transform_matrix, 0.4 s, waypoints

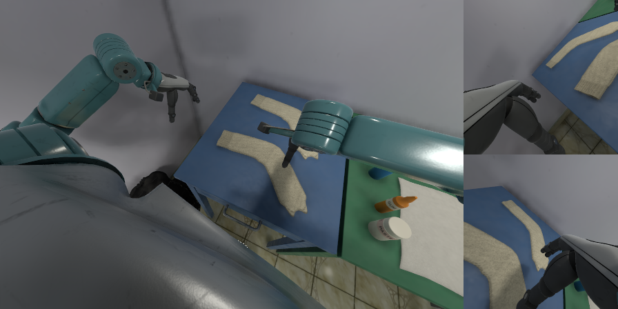R 472 34 233, 0 0 -100, 100 0 0, 96, tips 15 -12 123, 21 106 124, 4 106 125. L 407 402 248, 0 0 -100, -100 0 0, 96, tips 15 12 123, 21 -106 124, 4 -106 125. Base. Camera 160 39 605, 44 30 -85, 57 -82 0
right matrix: 0.000 1.000 0.000 0.472 1.000 0.000 0.000 0.034 0.000 0.000 -1.000 0.233; gripper: 0.096; thumb: 0.015 -0.012 0.123; index: 0.021 0.106 0.124; middle: 0.004 0.106 0.125
left matrix: 0.000 -1.000 0.000 0.407 -1.000 0.000 0.000 0.402 0.000 0.000 -1.000 0.248; gripper: 0.096; thumb: 0.015 0.012 0.123; index: 0.021 -0.106 0.124; middle: 0.004 -0.106 0.125
base: 0.000 0.000 0.000

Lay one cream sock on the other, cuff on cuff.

right matrix: -0.063 0.998 0.000 0.485 0.998 0.063 -0.001 0.030 -0.001 0.000 -1.000 0.227; gripper: 0.081; thumb: 0.015 0.000 0.124; index: 0.021 0.093 0.126; middle: 0.004 0.094 0.125
left matrix: 0.000 -1.000 0.000 0.439 -1.000 0.000 0.000 0.389 0.000 0.000 -1.000 0.240; gripper: 0.081; thumb: 0.015 0.000 0.124; index: 0.021 -0.093 0.126; middle: 0.004 -0.094 0.125
